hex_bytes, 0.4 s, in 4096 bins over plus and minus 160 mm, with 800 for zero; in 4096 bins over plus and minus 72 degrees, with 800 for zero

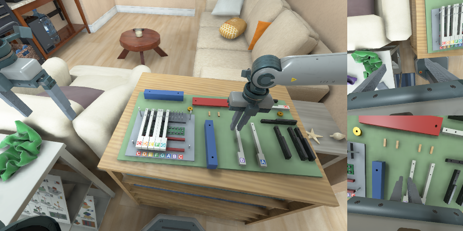R 249 510 365, 0 100 1, 100 0 -9, 16. L -366 349 299, 0 100 0, 100 0 -9, 128. Base. Camera 585, 0 77 64, 100 0 0

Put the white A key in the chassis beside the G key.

7C8B08902800800800E0B7FE80A7FC800800800000800800800
